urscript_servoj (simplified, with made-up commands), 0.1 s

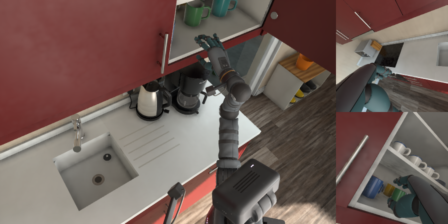R joints 162 69 -79 101 -146 111 -148, 264 -480 854, 54 -61 -58, 26 -54 80, 51, tips 17 51 120, 22 114 121, 4 118 123, -14 117 118, -36 121 88. L joints 161 15 -107 28 112 -115 14, 370 184 827, 0 0 -100, -100 0 0, 96, tips 15 12 123, 21 -106 124, 4 -106 125, -13 -107 122, -28 -104 102. Torso joints 849. Camera 319 309 1484, 2 -63 -78, -98 -16 10
right: servoj([2.8235, 1.1962, -1.3785, 1.7581, -2.5486, 1.9418, -2.5879])
right: rq_move(121)
right: set_thumb([0.017, 0.051, 0.120])
right: set_index([0.022, 0.114, 0.121])
right: set_middle([0.004, 0.118, 0.123])
right: set_ring([-0.014, 0.117, 0.118])
right: set_little([-0.036, 0.121, 0.088])
left: servoj([2.8103, 0.2591, -1.8637, 0.4890, 1.9620, -2.0125, 0.2357])
left: rq_move(0)
left: set_thumb([0.015, 0.012, 0.123])
left: set_index([0.021, -0.106, 0.124])
left: set_middle([0.004, -0.106, 0.125])
left: set_ring([-0.013, -0.107, 0.122])
left: set_little([-0.028, -0.104, 0.102])
set_torso([0.849])

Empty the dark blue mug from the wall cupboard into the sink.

right: servoj([2.8140, 1.1735, -1.3801, 1.6885, -2.5399, 1.9185, -2.6005])
right: rq_move(120)
right: set_thumb([0.018, 0.051, 0.119])
right: set_index([0.022, 0.115, 0.120])
right: set_little([-0.037, 0.121, 0.089])
left: servoj([2.8096, 0.2573, -1.8641, 0.4849, 1.9616, -2.0129, 0.2331])
